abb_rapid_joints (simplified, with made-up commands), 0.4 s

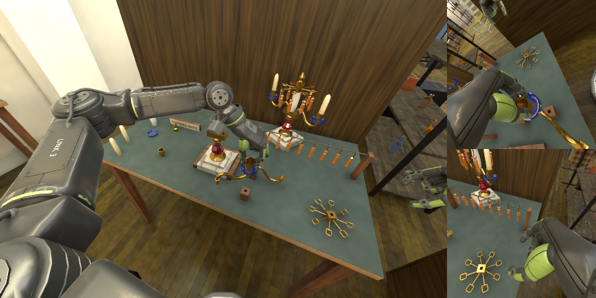R joints 60 72 -51 101 90 -55 34, 519 -303 202, 0 50 -87, 100 0 0, 34, tips 15 13 124, 16 80 126, 6 43 74, -10 40 66, -21 39 59. L joints 96 46 -92 101 111 -60 -28, 465 107 192, -2 2 -100, -21 98 2, 19, tips 14 -28 127, 22 -62 125, 3 -62 124, -10 -40 66, -22 -39 60. Torso joints 347. Base. Head 24 42. Camera 99 33 572, 68 30 -67, 41 -91 0
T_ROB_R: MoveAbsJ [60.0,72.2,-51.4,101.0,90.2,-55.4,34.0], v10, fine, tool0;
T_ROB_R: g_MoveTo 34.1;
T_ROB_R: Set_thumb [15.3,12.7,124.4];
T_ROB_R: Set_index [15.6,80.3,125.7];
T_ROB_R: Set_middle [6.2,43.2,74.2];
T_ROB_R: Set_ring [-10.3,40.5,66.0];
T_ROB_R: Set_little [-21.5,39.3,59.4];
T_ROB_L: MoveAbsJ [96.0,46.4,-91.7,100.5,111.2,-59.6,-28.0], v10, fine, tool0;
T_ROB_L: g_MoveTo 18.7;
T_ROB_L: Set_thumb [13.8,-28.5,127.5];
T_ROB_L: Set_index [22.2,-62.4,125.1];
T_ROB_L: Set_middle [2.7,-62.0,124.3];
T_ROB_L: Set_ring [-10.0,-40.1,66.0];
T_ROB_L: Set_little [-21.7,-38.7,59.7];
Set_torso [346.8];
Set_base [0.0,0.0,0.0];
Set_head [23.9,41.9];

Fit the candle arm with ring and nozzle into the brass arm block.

T_ROB_R: MoveAbsJ [60.0,72.2,-51.5,101.0,90.1,-55.3,34.1], v10, fine, tool0;
T_ROB_R: g_MoveTo 33.9;
T_ROB_R: Set_thumb [15.4,12.8,124.5];
T_ROB_R: Set_middle [6.2,43.3,74.3];
T_ROB_R: Set_ring [-10.3,40.6,65.5];
T_ROB_R: Set_little [-21.2,39.3,59.2];
T_ROB_L: MoveAbsJ [101.5,58.1,-95.0,108.5,99.5,-57.0,-1.6], v200, fine, tool0;
T_ROB_L: g_MoveTo 4.2;
T_ROB_L: Set_thumb [14.9,-61.7,117.3];
T_ROB_L: Set_index [20.8,-48.9,120.2];
T_ROB_L: Set_middle [4.4,-47.3,117.1];
T_ROB_L: Set_little [-21.4,-38.7,59.8];
Set_base [0.2,0.1,0.0];
